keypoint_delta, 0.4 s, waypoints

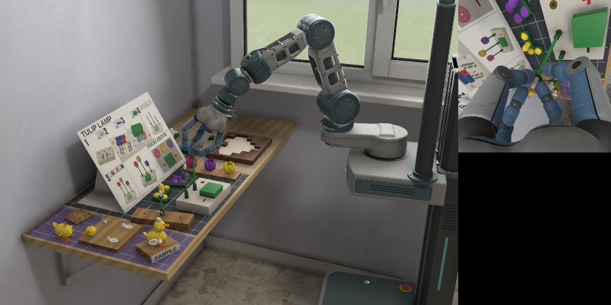R -130 778 1699, -55 84 -4, 6 -1 -100, 7, tips 0 -13 159, 29 0 157, 0 13 159, -28 0 158. Base. Camera 967, -1 42 91, 100 2 0

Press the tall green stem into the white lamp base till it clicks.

R503462481499500535502499467t500484499i503500500m500516498r497500500
